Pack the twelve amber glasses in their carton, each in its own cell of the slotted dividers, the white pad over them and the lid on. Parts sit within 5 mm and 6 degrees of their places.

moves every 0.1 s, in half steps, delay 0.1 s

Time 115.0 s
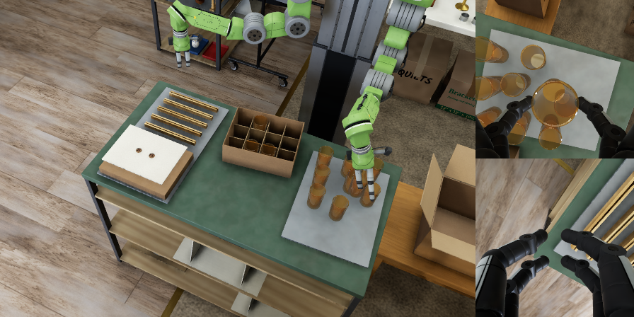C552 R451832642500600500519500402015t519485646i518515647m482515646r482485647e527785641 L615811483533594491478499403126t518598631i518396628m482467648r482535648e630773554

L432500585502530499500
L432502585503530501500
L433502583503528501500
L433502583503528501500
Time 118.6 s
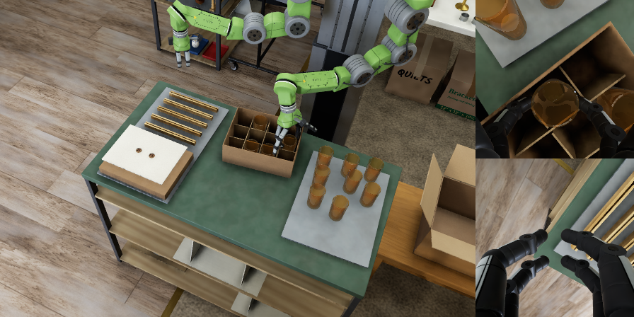C552 R451832642500600500519500402015t519485646i518515647m482515646r482485647e527785641 L565844542519594472418500443126t518598631i518396628m482467648r482535648e625790587

Lm500496500r500502500
Lm500492500r500504500
Lm500490500r500505500
L503500501m500492500
Lm500494500r500499500
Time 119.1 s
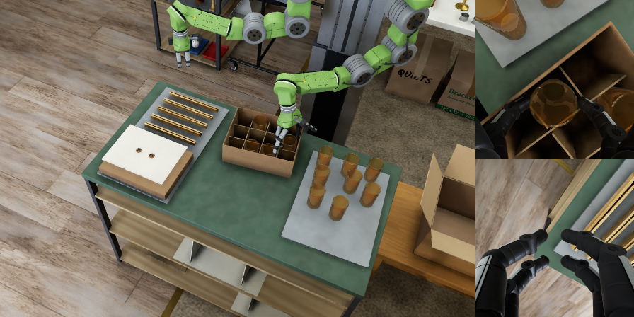C552 R451833642500600500519500402015t519485646i518515647m482515646r482485647e527785641 L565844541519594472418500443126t518598631i518396628m482461648r482539648e625790587

L506500501m500497500
L506500501m500501500
Lm500504499
Lm500507499
Lm500508499
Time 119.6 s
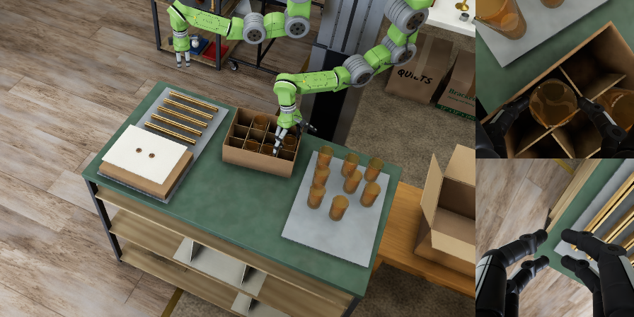C552 R451832642500600500519500402015t519485646i518515647m482515646r482485647e527785641 L565844542519594472418500443126t518598631i518396628m482462648r482537648e625790587

Lm500507500
Lm500504501
L501494502m500500502r500499500
L501478502m500497502r500498500
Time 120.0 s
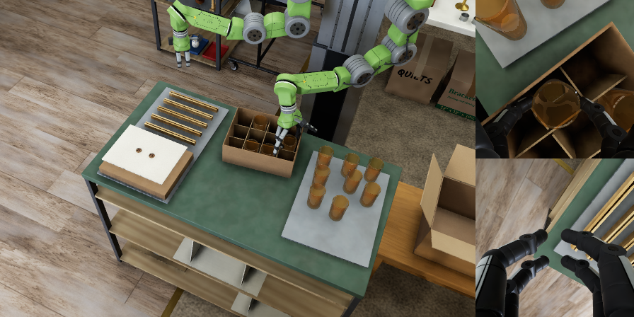C552 R451832642500600500519500402015t519485646i518515647m482515646r482485647e527785641 L565844541519594472418500443126t518598631i518396628m482467648r482538648e625790587

L504458499m500494501r500497500
L512436497m500494499r500496500
L524428493499498498500m500498499r500498500
L553446482496496498500m500500498r500501499
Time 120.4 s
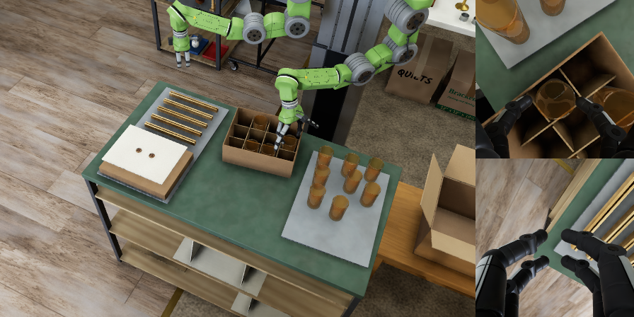C552 R451833642500600500519500402015t519485646i518515647m482515646r482485647e527785641 L566834541519594472418500443126t518598631i518396628m482461649r482535648e626786587

L579468471496494498500r500503498
L592482465498494497500m500501498
L595488463498494497500
L596494464497492495500
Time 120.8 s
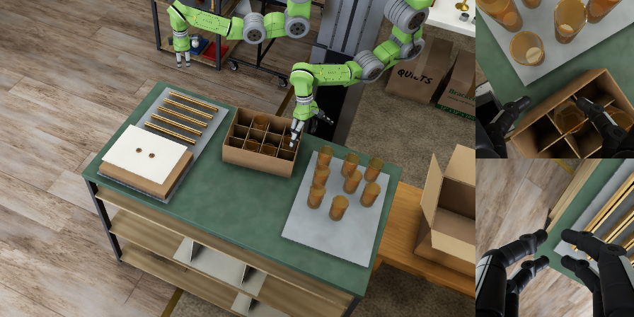C552 R451832642500600500519500402015t519485646i518515647m482515646r482485647e527785641 L580827535521593470419499441126t518598631i518396628m482462647r482537647e634786588

L596502464497494495500
L596510464497494495500
L595516465497494495500
L592520465495494496500
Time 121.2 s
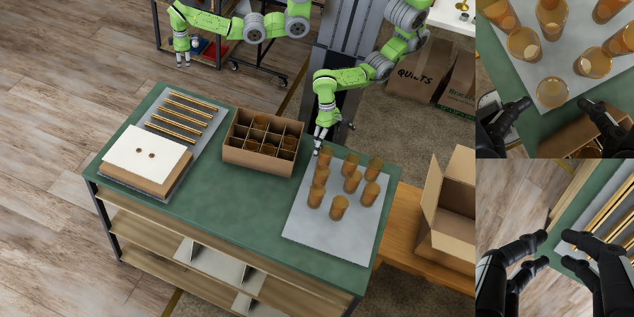C552 R451832642500600500519500402015t519485646i518515647m482515646r482485647e527785641 L603828526524592470423500437126t518598631i518396628m482463647r482538647e647790592

L589522467495494496500
L574520474
L553514482498496497500
L529508490
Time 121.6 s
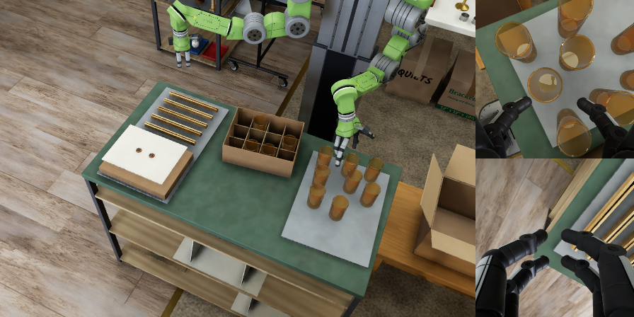C552 R451832642500600500519500402015t519485646i518515647m482515646r482485647e527785641 L619832520527591469425499434126t518598631i518396628m482463647r482538647e652794595

Re500498500 Le500512500
hold
hold
hold
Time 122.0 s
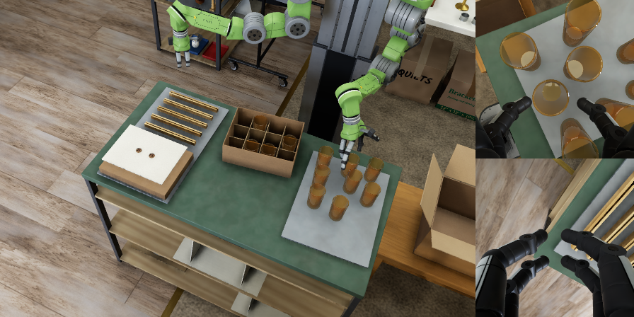C552 R451833642500600500519500402015t519485646i518515647m482515646r482485647e527784641 L622833519528591469426500433126t518598631i518396628m482463647r482538647e652796596

hold
L503500501
hold
L504500499
hold
L503500501
hold
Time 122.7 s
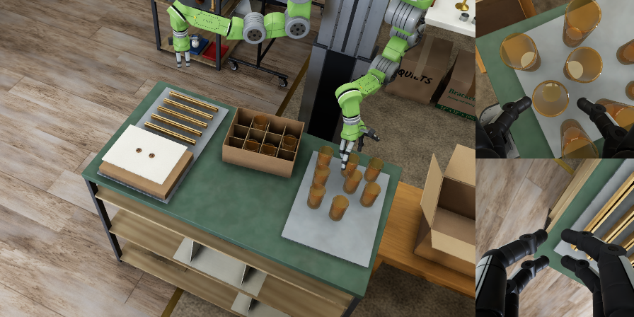C552 R451832642500600500519500402015t519485646i518515647m482515646r482485647e527784641 L622833518528591468426500433126t518598631i518396628m482463647r482538647e652796596

L503500505e504490507
L507502510
L508508512
L507518507
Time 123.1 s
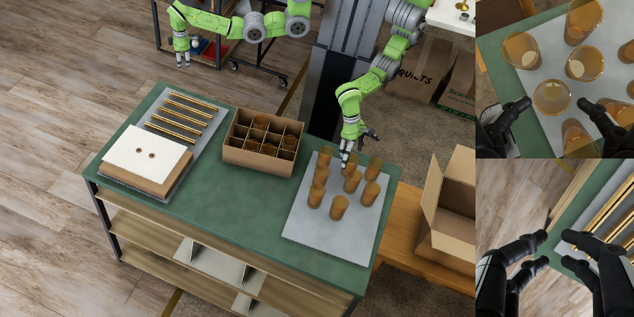C552 R451833642500600500519500402015t519485646i518515647m482515646r482485647e527784641 L623834520528591468426500433126t518598631i518396628m482463647r482538647e654795597

L504524502
L503528501
L502530499
L503528501
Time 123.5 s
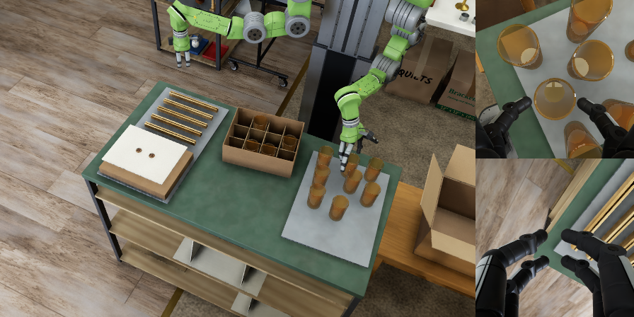C552 R451832642500600500519500402015t519485646i518515647m482515646r482485647e527784641 L623839520528591469426500433126t518598631i518396628m482463647r482538647e654796598

L504520502
hold
L503500501
hold
hold
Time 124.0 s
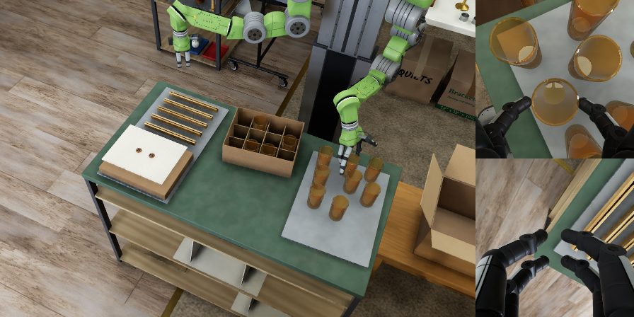C552 R451832642500600500519500402015t519485646i518515647m482515646r482485647e527784641 L623843520528591468426500433126t518598631i518396628m482463647r482538647e655797598

Lm500514500r500486500
hold
Lm500514500r500486500
Lm500516498r500484498
Lr500484498
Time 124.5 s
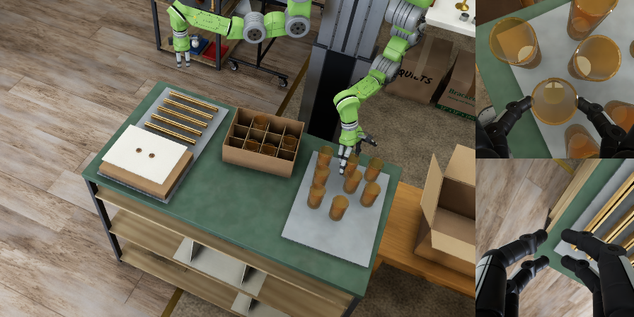C552 R451832642500600500519500402015t519485646i518515647m482515646r482485647e527784641 L623842520528591468426500433126t518598631i518396628m482467648r482535648e655797598

hold
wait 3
L503482501
L503458501501502502500
L502430499499504503500
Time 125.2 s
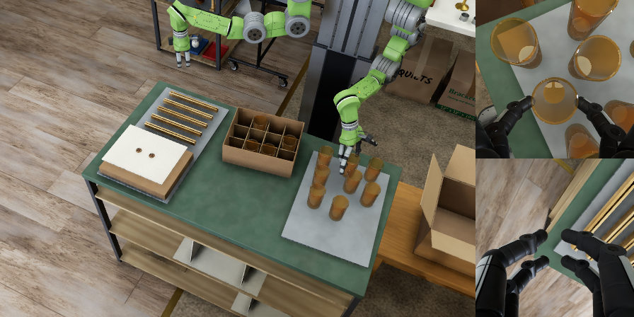C552 R451832642500600500519500402015t519485646i518515647m482515646r482485647e527784641 L623840520528591469425500433126t518598631i518396628m482467648r482534648e654796598

L501410502500506500500
L495396503499508498500
L482398502499508498500
L450422505499508498500
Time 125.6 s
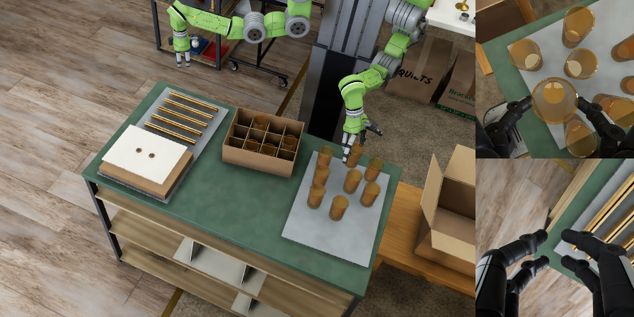C552 R451832642500600500519500402015t519485646i518515647m482515646r482485647e527784641 L622820520526590466422499437126t518598631i518396628m482467648r482534649e652789596

L421448507499508498500
L402474508500508500500
L396492510500508500500
L394500511500508500500
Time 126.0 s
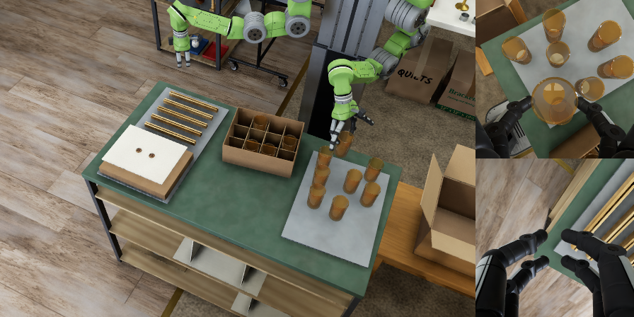C552 R451832642500600500519500402015t519485646i518515647m482515646r482485647e527784641 L604811522525590464418500442126t518598631i518396628m482467648r482534649e642782588

L394502511498508501500
L395506513499510503500
L395510513499510503500
L400512512499508503500
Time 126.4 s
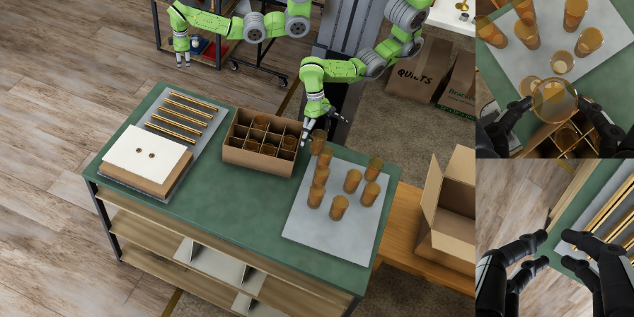C552 R451832642500600500519500402015t519485646i518515647m482515646r482485647e527784641 L580812524524590463415501447126t518598631i518396628m482467648r482534649e627779583

L407510509499508503500
L428508507499508503500
L451506506
L478502503499504503500
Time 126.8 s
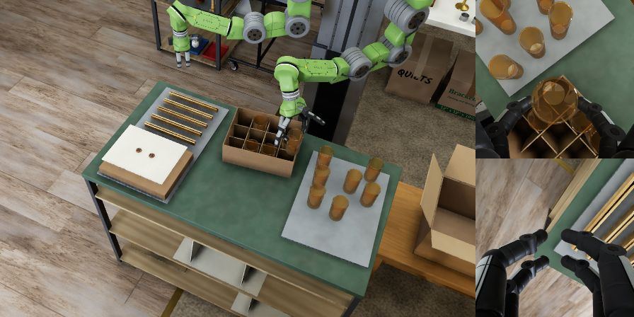C552 R451833642500600500519500402015t519485646i518515647m482515646r482485647e527784641 L561814525523589461413501452126t518598631i518396628m482467648r482534649e615776581

L496498501
hold
hold
L502510503498500501500
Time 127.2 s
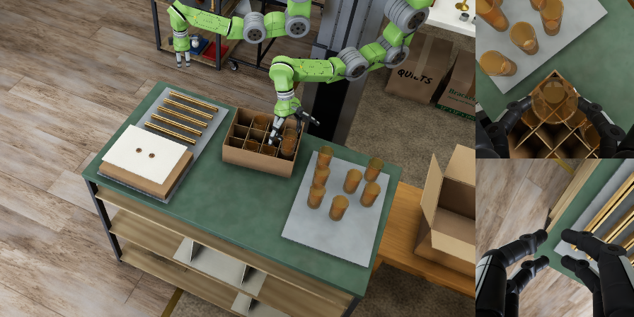C552 R451832642500600500519500402015t519485646i518515647m482515646r482485647e527784641 L559815526521590461412500453126t518598631i518396628m482467648r482534649e615776581

L501524504498498501500
L501536502
L503546501498500501500
L506556501
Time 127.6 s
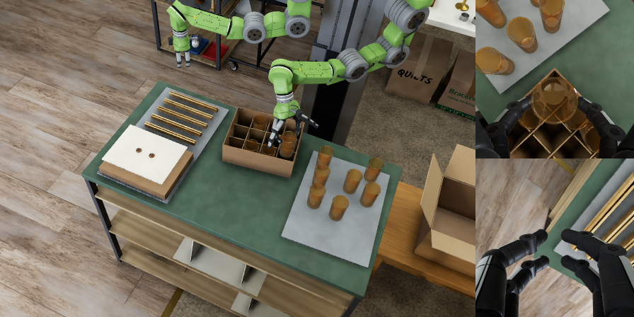C552 R451833642500600500519500402015t519485646i518515647m482515646r482485647e527784641 L559821526521589460412500452126t518598631i518396628m482467648r482534649e615780581

L504562502
L504558502
L502552503
L501540502
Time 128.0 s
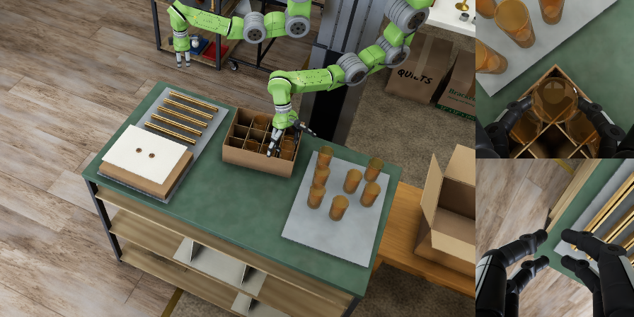C552 R451832642500600500519500402015t519485646i518515647m482515646r482485647e527784641 L559833526521589460412499452126t518598631i518396628m482467648r482534649e616784582

L503530501
L503516501
L504504502
hold
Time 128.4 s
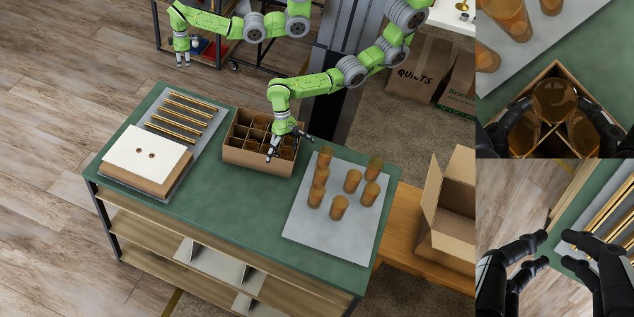C552 R451832642500600500519500402015t519485646i518515647m482515646r482485647e527784641 L559840526521589460412499452126t518598631i518396628m482467648r482534649e617787582

hold
hold
hold
hold
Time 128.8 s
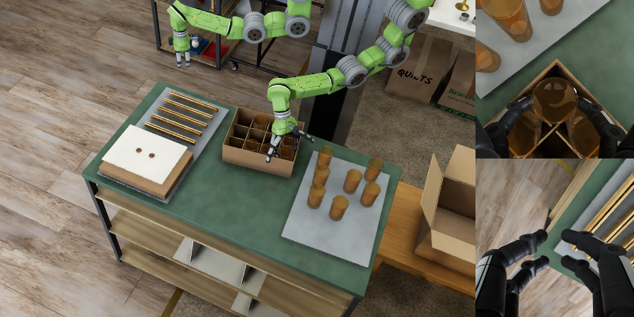C552 R451832642500600500519500402015t519485646i518515647m482515646r482485647e527784641 L559840526521589460412499452126t518598631i518396628m482467648r482534649e617787582

L501496502
hold
hold
hold
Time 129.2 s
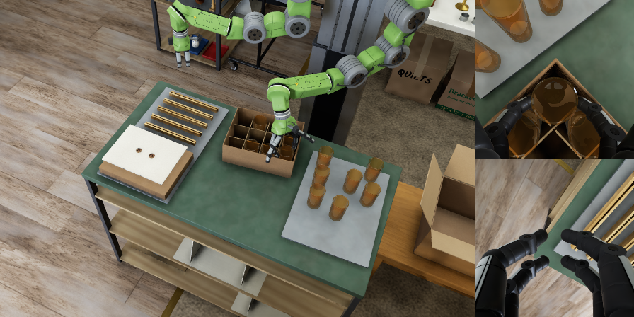C552 R451832642500600500519500402015t519485646i518515647m482515646r482485647e527784641 L559840526521589460412499452126t518598631i518396628m482467648r482534649e617787582

L504504499502500499500
L503510498
L502514499
L503512501
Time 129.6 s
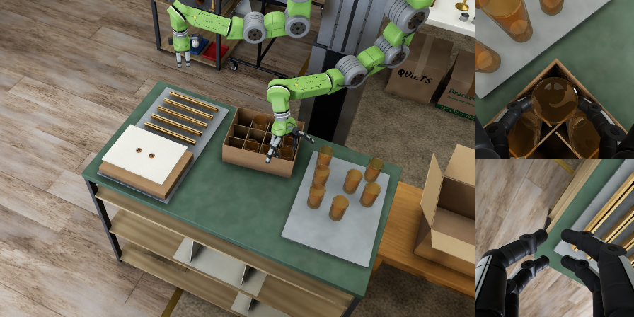C552 R451832642500600500519500402015t519485646i518515647m482515646r482485647e527784641 L559842526522589461412500452126t518598631i518396628m482467648r482534649e616787582

L503506501
hold
hold
Lm500494500r500503500
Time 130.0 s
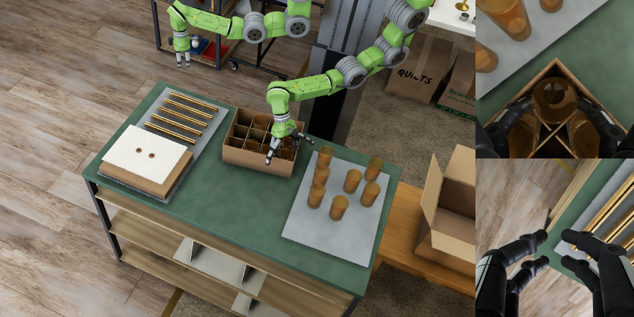C552 R451832642500600500519500402015t519485646i518515647m482515646r482485647e527784641 L559843525522589460412500452126t518598631i518396628m482467648r482534649e616788582

Lm500491500r500505500
Lm500489499r500506500
Lm500489499
hold
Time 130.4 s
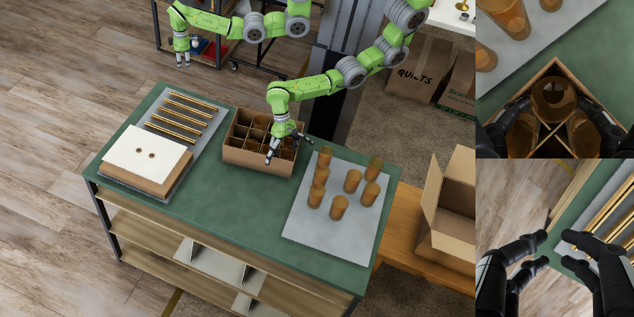C552 R451833642500600500519500402015t519485646i518515647m482515646r482485647e527784641 L559843526522589461412500452126t518598631i518396628m482462648r482536649e616788582

Lm500493500
hold
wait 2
L504484502
L504464502
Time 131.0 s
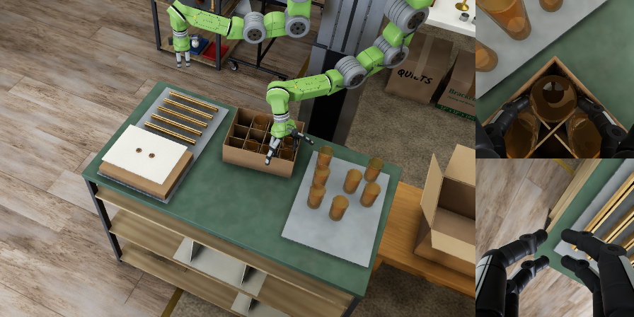C552 R451833642500600500519500402015t519485646i518515647m482515646r482485647e527784641 L559842526522589461412500452126t518598631i518396628m482459648r482539649e616787582

L507442500500500500500m500506500r500497500e499488498
L517432496500498500500m500512500e502484496
L545444484503496501500m500509500r500497499e521492495
L573462473503492501500m500502499
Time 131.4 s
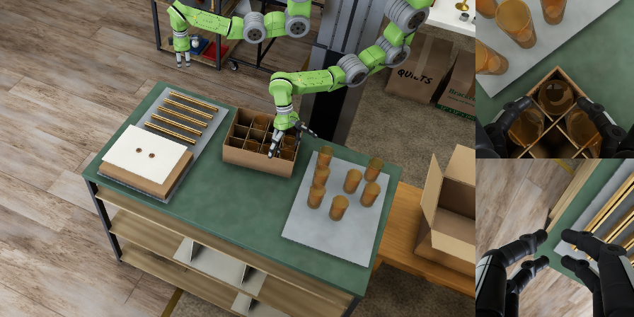C552 R451832642500600500520500402015t519485646i518515647m482515646r482485647e527783641 L563829524521590461413500451126t518598631i518396628m482466648r482537648e619785582

L589478467504490502500m500497499r500501499
L594486464506490501500m500496499r500501499
L595494463504490499500r500501499
L594498464503490501500
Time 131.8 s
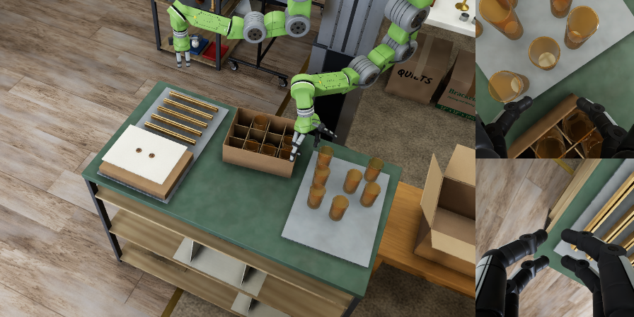C552 R451832642500600500520500402015t519485646i518515647m482515646r482485647e527784641 L580826518522591465416500446126t518598631i518396628m482463647r482537647e628786581

L594502464504490502500
L592508465504490502500
L592514465503492501500
L594518464503492501500
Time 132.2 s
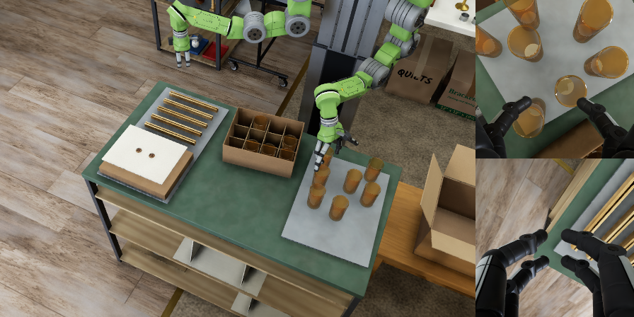C552 R451832642500600500519500402015t519485646i518515647m482515646r482485647e527784641 L603828509523593470420500439126t518598631i518396628m482462647r482537647e639789582

L592520465504490502500
L587520468504490502500
L571516474501494502500
L550512481500496500500
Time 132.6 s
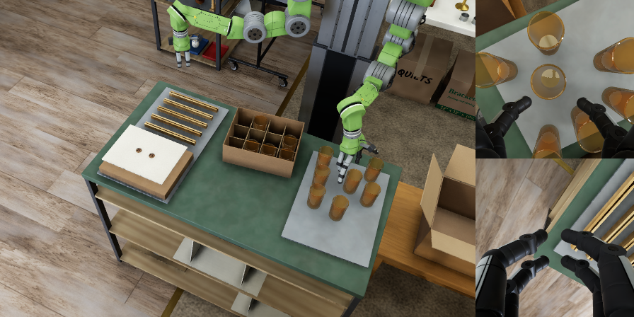C552 R451832642500600500519500402015t519485646i518515647m482515646r482485647e527784641 L619832502523594474424500435126t518598631i518396628m482462647r482537647e644791582

L528508491
hold
hold
hold
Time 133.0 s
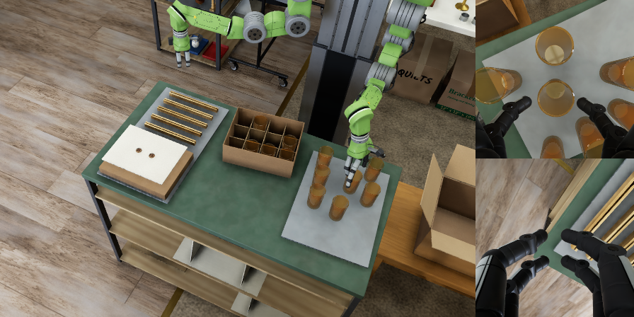C552 R451832642500600500519500402015t519485646i518515647m482515646r482485647e527784641 L624834500523594475425501434126t518598631i518396628m482462647r482537647e646792582

L499510503498498501500
L497522502
L498528501
L500530500
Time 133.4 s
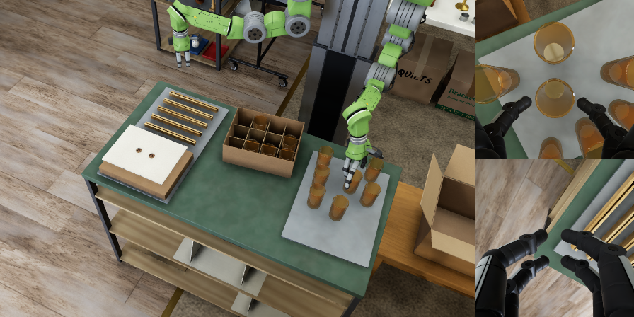C552 R451832642500600500519500402015t519485646i518515647m482515646r482485647e527784641 L623837500523594474426500433126t518598631i518396628m482462647r482537647e646793582

L501530502
L503524501
L503514501
hold
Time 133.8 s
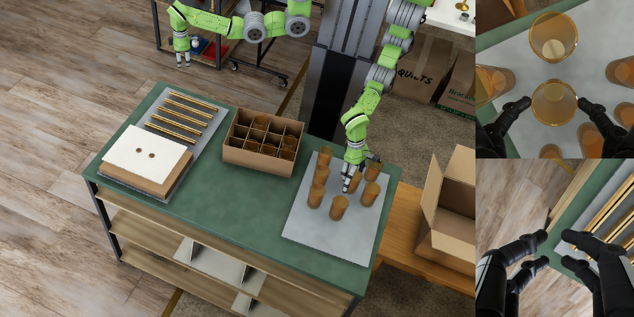C552 R451832642500600500519500402015t519485646i518515647m482515646r482485647e527784641 L623843500523594474426500433126t518598631i518396628m482462647r482537647e646795583

hold
hold
Lm500514500r500486500
hold
Lm500514499r500486499
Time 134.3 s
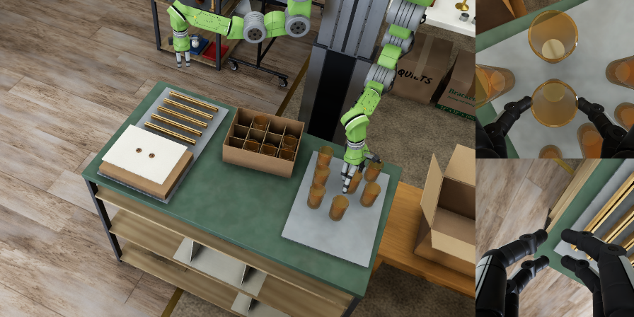C552 R451832642500600500519500402015t519485646i518515647m482515646r482485647e527784641 L623843500523594474426500433126t518598631i518396628m482466647r482534647e646795583

Lm500517498r500484498
Lm500517497
Lr500483497
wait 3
L503480501
L503458501
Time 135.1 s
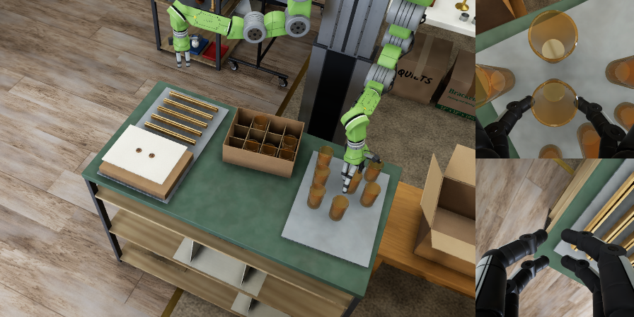C552 R451832642500600500519500402015t519485646i518515647m482515646r482485647e527784641 L623841500523594474426500433126t518598631i518396628m482466648r482534648e646795583

L503430501500502500500
L501410502501504502500
L496398505501506502500
L486398512500506500500
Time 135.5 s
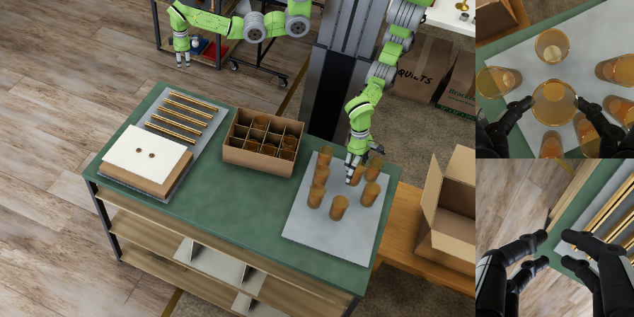C552 R451832642500600500519500402015t519485646i518515647m482515646r482485647e527784641 L623826500522594474424499435126t518598631i518396628m482466648r482534648e646791582

L457420526500506500500
L432450543502506499500
L418474553502506499500
L410490556503508501500
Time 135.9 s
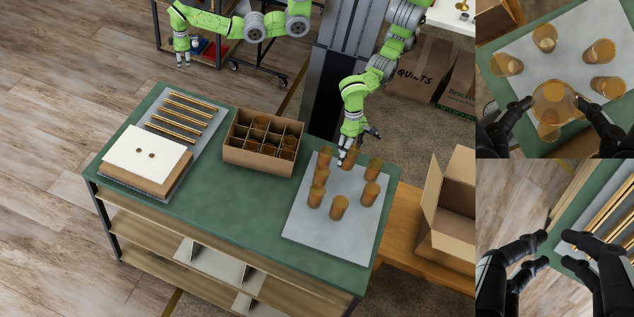C552 R451832642500600500519500402015t519485646i518515647m482515646r482485647e527784641 L609811509521594472421500439126t518598631i518396628m482466648r482534648e641781582

L409498559501508502500
L409500559501506502500
L409500559501506502500
L409502559501506502500
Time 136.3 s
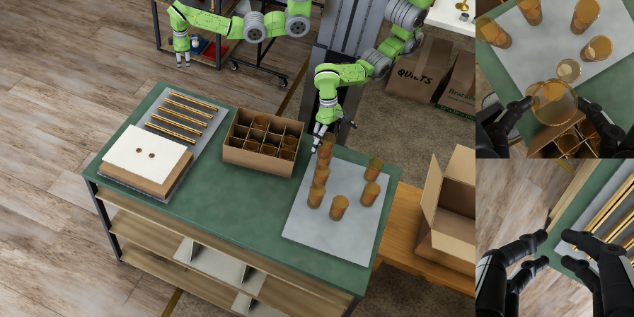C552 R451832642500600500519500402015t519485646i518515647m482515646r482485647e527784641 L589811521520594471418500443126t518598631i518396628m482466648r482534648e634777583

L409504559501506502500
L411506557501508502500
L411508557501508502500
L411508557501508502500
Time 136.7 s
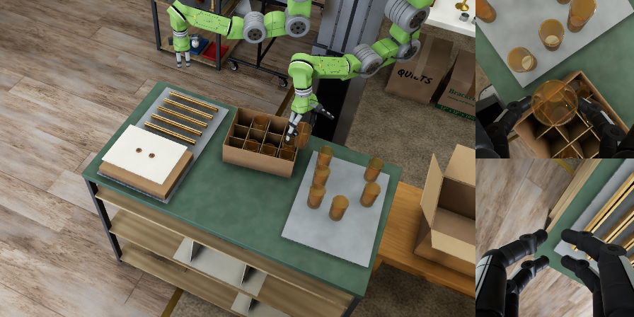C552 R451832642500600500519500402015t519485646i518515647m482515646r482485647e527784641 L571813532519594471415500447126t518598631i518396628m482466648r482534648e627775584

L414508555502506503500
Re497498499 L421508551502506503500e444496506
L439506541e454496507
L460502530499504503500
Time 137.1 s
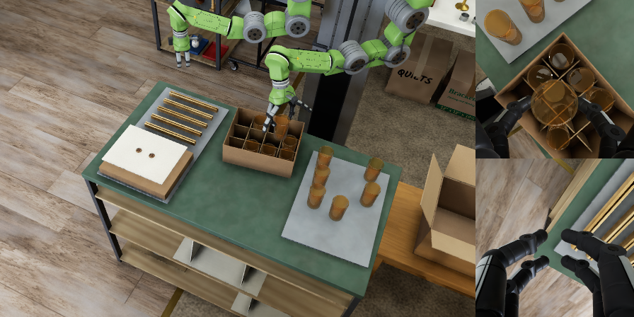C552 R451833642500600500520500402015t519485646i518515647m482515646r482485647e527783641 L551815544518594471413501451126t518598631i518396628m482466648r482534648e612772585

L481500515
L496500505
hold
hold
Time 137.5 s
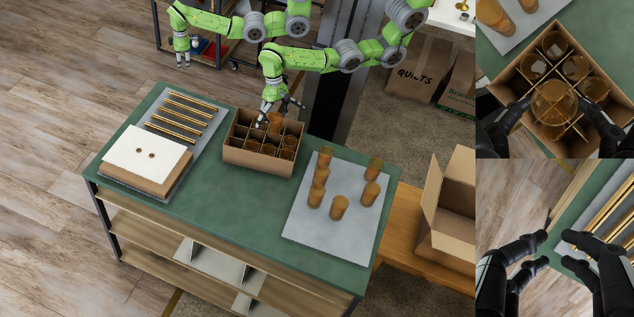C552 R451832642500600500519500402015t519485646i518515647m482515646r482485647e527783641 L548815546516594470412500452126t518598631i518396628m482466648r482534648e611772586

L503508501
L504520499
L504534499
L503544501
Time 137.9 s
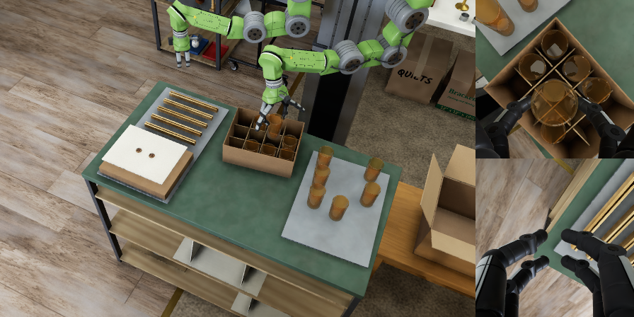C552 R451833642500600500519500402015t519485646i518515647m482515646r482485647e527783641 L548819546516594470412500452126t518598631i518396628m482466648r482534648e611773586

L504556502
L504562502
L504560502
L504552502
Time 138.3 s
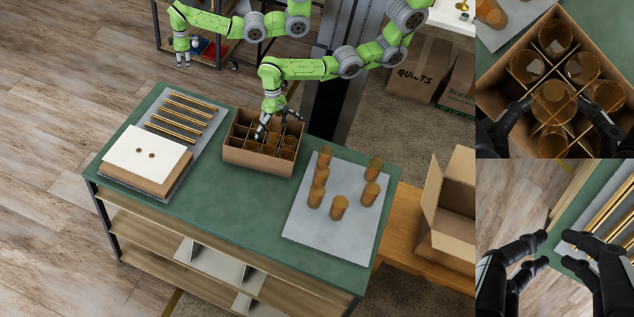C552 R451832642500600500519500402015t519485646i518515647m482515646r482485647e527783641 L548833546517594470412500452126t518598631i518396628m482466648r482534648e612780586

L502540503
L503532501
L503524501
L504518502
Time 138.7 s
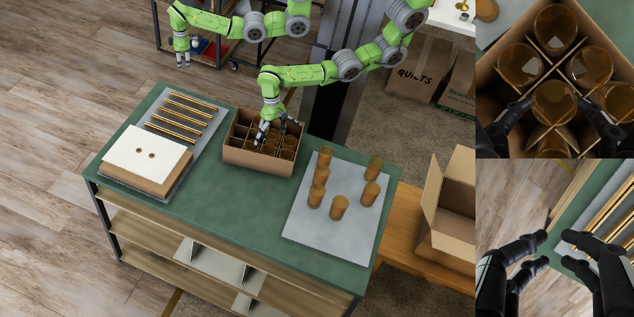C552 R451832642500600500519500402015t519485646i518515647m482515646r482485647e527783641 L548841546517594470412500452126t518598631i518396628m482466648r482534648e612783586

L504512502
L503510501
hold
hold
